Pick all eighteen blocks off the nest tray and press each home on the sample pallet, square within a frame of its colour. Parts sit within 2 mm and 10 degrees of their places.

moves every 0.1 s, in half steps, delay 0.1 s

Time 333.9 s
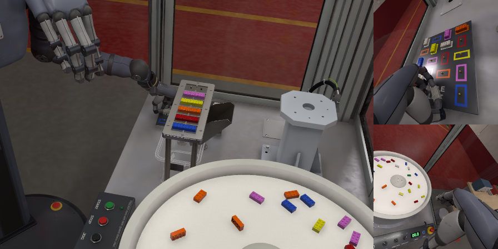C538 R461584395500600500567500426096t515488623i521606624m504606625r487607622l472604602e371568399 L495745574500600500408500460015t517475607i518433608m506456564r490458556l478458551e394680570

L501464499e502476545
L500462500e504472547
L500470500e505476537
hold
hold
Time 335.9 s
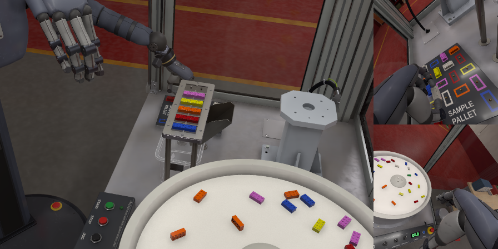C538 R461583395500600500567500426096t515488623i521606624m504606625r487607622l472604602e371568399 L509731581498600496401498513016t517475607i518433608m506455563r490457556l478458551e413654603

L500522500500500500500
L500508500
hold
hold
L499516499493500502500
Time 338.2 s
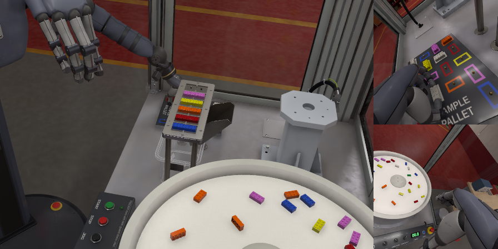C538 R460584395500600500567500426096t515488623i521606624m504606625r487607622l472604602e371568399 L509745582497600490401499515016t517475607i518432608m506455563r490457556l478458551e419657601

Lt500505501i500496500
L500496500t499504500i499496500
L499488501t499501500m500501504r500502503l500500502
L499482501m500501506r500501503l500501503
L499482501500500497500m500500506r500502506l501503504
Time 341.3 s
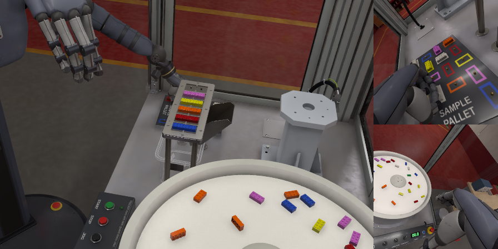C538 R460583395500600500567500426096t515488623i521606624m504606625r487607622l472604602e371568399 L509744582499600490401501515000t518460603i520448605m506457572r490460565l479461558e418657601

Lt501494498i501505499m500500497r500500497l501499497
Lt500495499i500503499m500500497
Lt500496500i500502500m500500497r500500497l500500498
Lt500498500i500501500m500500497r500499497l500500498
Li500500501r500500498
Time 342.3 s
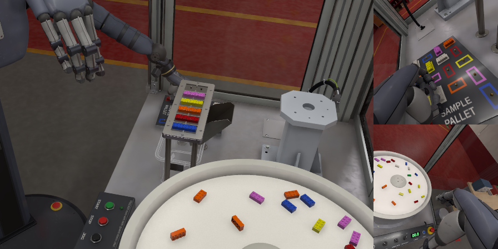C538 R461584395500600500567500426096t515488623i521606624m504606625r487607622l472604602e371568399 L509742582499600490401500515005t518468606i518438608m507456570r491460563l479461557e417656602

L490426491506522500500t500502500i500498500r500500502l500500502e481466524
L485414484510530501500m500500503e467484510
L479408478511534502500i500501500e462498501
L476408473511534502500e466504496
L474410466511534502500e474512490
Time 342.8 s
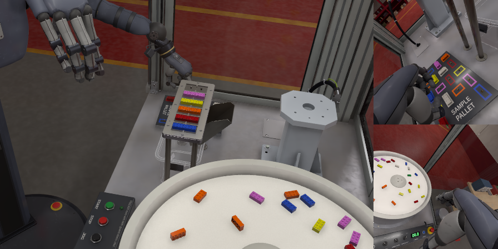C538 R461583395500600500567500426096t515488623i521606624m504606625r487607622l472604602e371568399 L505720579497600498407498537011t518471606i518435608m506456574r490460566l478461559e411650606

L475414459510534504500e486520485
L476418455509534505500e499528480
L480424447506534505500e513532479
L483428441503534505500e527512494
L488430435502536504500
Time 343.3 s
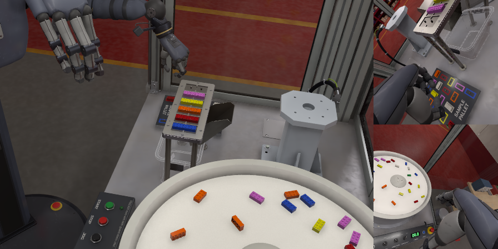C538 R461584395500600500567500426096t515488623i521606624m504606625r487607622l472604602e371568399 L499698567496600508423492564011t518471606i518435608m506456574r490460566l478461559e407656602

L494436432499536504500
L502442429495536503500
L507446426492536503500
L512452427490534502500
L515458427489534501500
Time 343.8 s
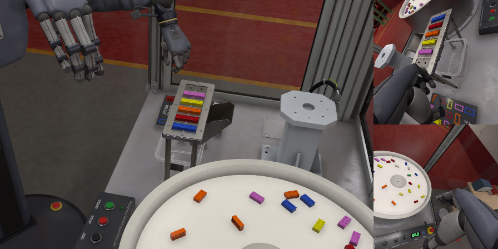C538 R461583395500600500567500426096t515488623i521606624m504606625r487607622l472604602e371568399 L498682549496600507449492586011t518471606i518435608m506456574r490460566l478461559e421652604

L520464430487534499500
L523468432487534499500
L528472436487534499500
L529478440490534499500
L527484446491532498500
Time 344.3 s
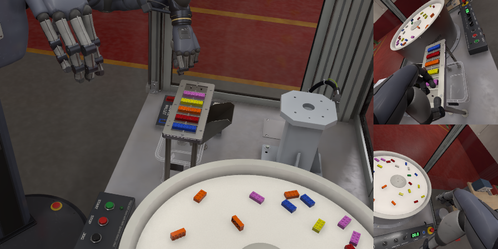C538 R461583395500600500567500426096t515488623i521606624m504606625r487607622l472604602e371568399 L504673530497600497478502598011t518471606i518435608m506456574r490460566l478461559e441648601

L524490452493534496500
L521496462493534496500
L518502471493534496500
L512506481496530496500
L507512490497524497500
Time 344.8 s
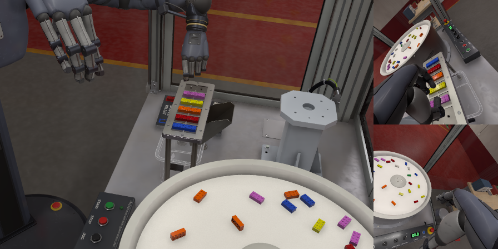C538 R461584395500600500567500426096t515488623i521606624m504606625r487607622l472604602e371568399 L510672519498600492510508599011t518471606i518435608m506456574r490460566l478461559e456643596

L503522497499514499500
L500530500500506500500e501496501
L499520501e499498501
L499508501
hold
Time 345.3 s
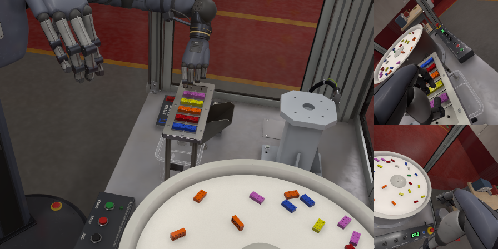C538 R461583395500600500567500426096t515488623i521606624m504606625r487607622l472604602e371568399 L511677519498600492519509598011t518471606i518435608m506456574r490460566l478461559e459641595

hold
hold
Le495524490
Le493548478
Le491558468
Le494558462
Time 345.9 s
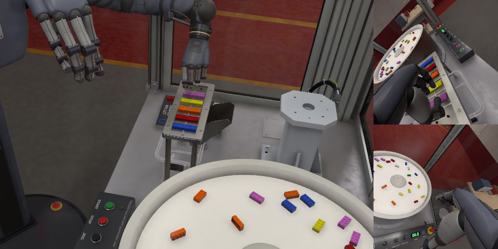C538 R461584395500600500567500426096t515488623i521606624m504606625r487607622l472604602e371569399 L511677519498600491519509598011t518471606i518435608m506456574r490460566l478461559e458646592

Le493556456
Le495550458
hold
hold
hold
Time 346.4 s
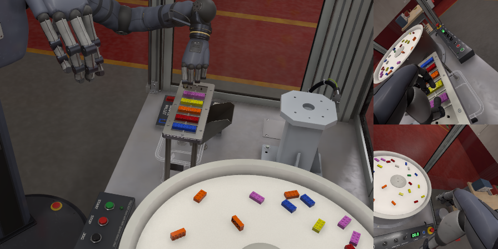C538 R461584395500600500567500426096t515488623i521606624m504606625r487607622l472604602e371568399 L511677518498600491519509598011t518471606i518435608m506456574r490460566l478461559e457659583

hold
L499518499
L500536497501498499500
L499540499
L499532499
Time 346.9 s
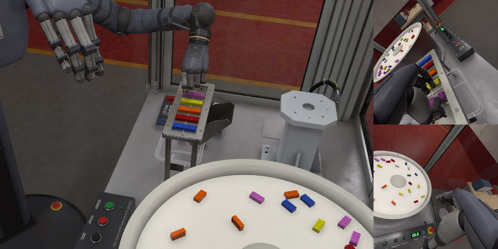C538 R461584395500600500567500426096t515488623i521606624m504606625r487607622l472604602e371568399 L511682518499600492518508598011t518471606i518435608m506456574r490460566l478461559e456660583

L500524500
L500518500
hold
hold
L500508500
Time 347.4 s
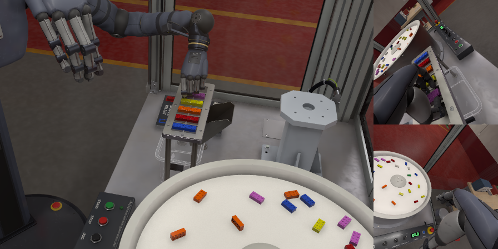C538 R460583395500600500567500426096t515488623i521606624m504606625r487607622l472604602e371568399 L510686518499600492518508598010t518471606i518435607m506456574r490460566l478461559e454662583

hold
Lt500496500i500504501
Lt500495500
Li501505500
Lt500499500i501505500
Lt500502500i500501500
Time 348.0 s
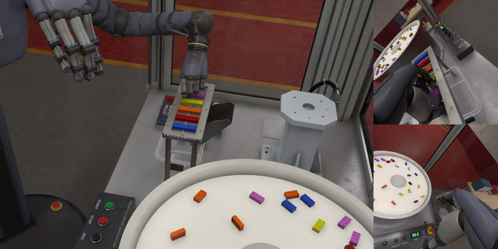C538 R460583395500600500567500426096t515488623i521606624m504606625r487607622l472604602e371568399 L510686518499600491518509598004t518468607i518440608m506456574r490460566l478461559e454662583

Lt500494496i501507496m500500499r500499499l501499499
Lt502485492i503514491m500500497r500500497l501500497
Lt502479488i504518488l501500497
Lt502480488m500500497r500500497
Lt502479487i504520487m500500497r500500497l500500498
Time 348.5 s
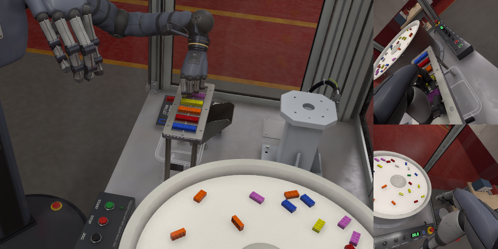C538 R460583395500600500567500426096t515488623i521606624m504606625r487607622l472604602e371568399 L510686518499600491518509598004t518467606i518441608m507456571r491460563l479461557e454662583

Lm500500497l500500498
Lm500500497r499500497l500499498
hold
Lt502479487i504521486m500500497r500499497l500499498
hold
L500506500m500500497r500499498l500499498
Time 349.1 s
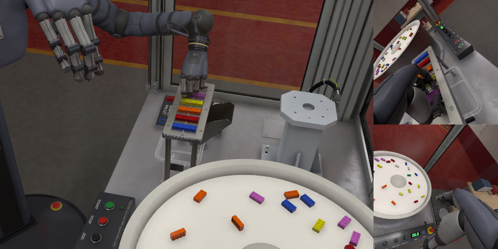C538 R460583395500600500567500426096t515488623i521606624m504606625r487607622l472604602e371568399 L511686518499600492518508598003t518467606i519441608m507456566r490460559l479460553e454662583

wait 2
Lm500499499r500499499l500499499
hold
L500504500
Lr499498499
L500502500
hold
L500500500
L500500500503500500500
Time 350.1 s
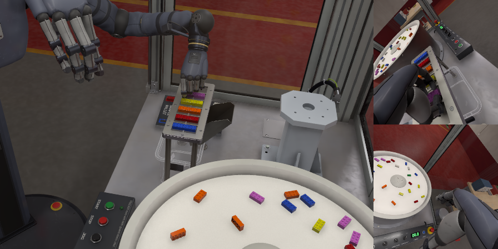C538 R461583395500600500567500426096t515488623i521606624m504606625r487607622l472604602e371568399 L510686518499600492518508598004t518467607i518441608m507455563r490457556l478458551e454662583

L501498499t502481488i504519487
L501498499503500500500t502485491i503516490m500499499
L501498499504500498500t501489494i502511494m500499498r500499499l500500499
L500496500t501490494i502510494m500500499r500500499
L499496499503500500500
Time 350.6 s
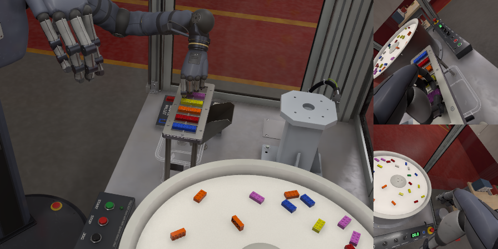C538 R461583395500600500567500426096t515488623i521606624m504606625r487607622l472604602e371568399 L511686518499600495518505598004t518467607i519441608m507454561r490456555l478458550e455661583

L499496499503500500500t501488493i502512492m500500501r500500501l501500501e504500496
L499496499504500498500t501486492i502514491r500500501e504500496
L499494499504500498500t501484490i502516489
L499494499504500498500t502482489i504518488
L499494499503500500500t502480487i504520486
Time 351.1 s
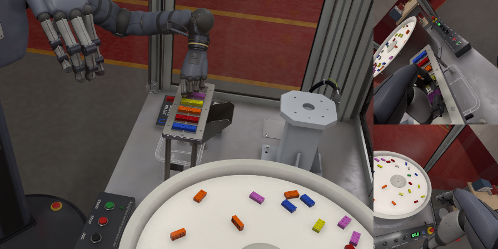C538 R461583395500600500567500426096t515488623i521606624m504606625r487607622l472604602e371568399 L511685518500600498518502598004t518467607i518441608m507455562r490457556l478458551e455661582

L499492499503500500500t502478486i505520485
hold
L499492499
L499490499
L499490499501500499500
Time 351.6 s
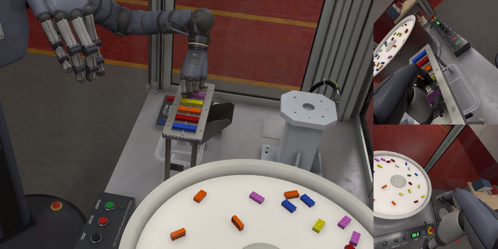C538 R461584395500600500567500426096t515488623i521606624m504606625r487607622l472604602e371568399 L511685518500600500518500598004t518467608i518441609m507455562r490457556l478458551e456660583

L499488499
hold
L500486497
L500484497
L503482497501500501500
Lt502476483i505523483
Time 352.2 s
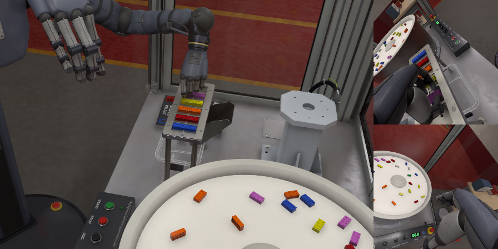C538 R461584395500600500567500426096t515488623i521606624m504606625r487607622l472604602e371568399 L511685518500600501519500598004t518467608i518442609m507455562r490457556l478458551e456660583

L497492500499498499500
L493500502496498496500
L497492500499500499500
L503484497503502503500
L499494499501500501500
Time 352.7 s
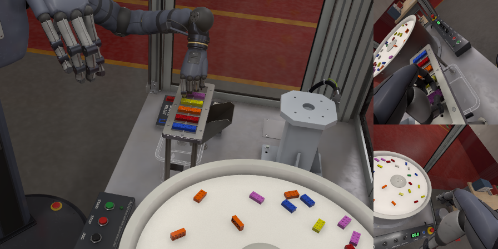C538 R461584395500600500567500426096t515488623i521606624m504606625r487607622l472604602e371568399 L511685518500600500518500598004t518467608i519442610m507455562r490457556l478458551e456660583

L492502500497500497500
L497494500499500499500
L503484497503500503500
L497494500501500501500
L490502502497500497500
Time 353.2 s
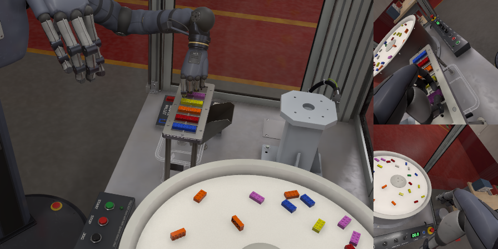C538 R461584395500600500567500426096t515488623i521606624m504606625r487607622l472604602e371568399 L511684518499600501518499598004t518467608i519442611m507455562r490457556l478458551e457659583

L496492499500500497500
L503484497504500501500
L499492499501500501500
L493502502496500499500
L496492499499500499500
